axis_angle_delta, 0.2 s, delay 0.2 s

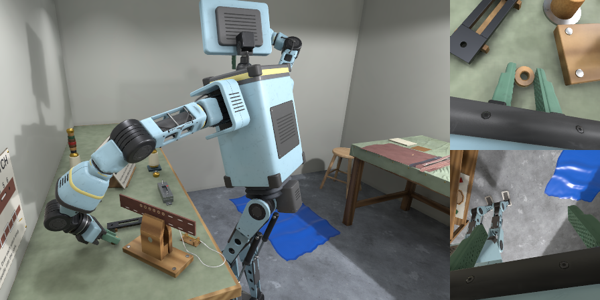R 326 -426 542, 0 0 -100, 0 -100 0, 110. L 207 596 20, -18 -67 -72, -96 27 -1, 25. Base. Camera -532 1085 625, 50 -80 -33, -84 -54 2

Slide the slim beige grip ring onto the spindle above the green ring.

right position: 0.0 0.0 0.0
left position: 3.5 -2.7 4.6; rotation: 0.06 -0.05 1.00 8.0; gripper: 1.3
base: 0.0 0.0 0.0
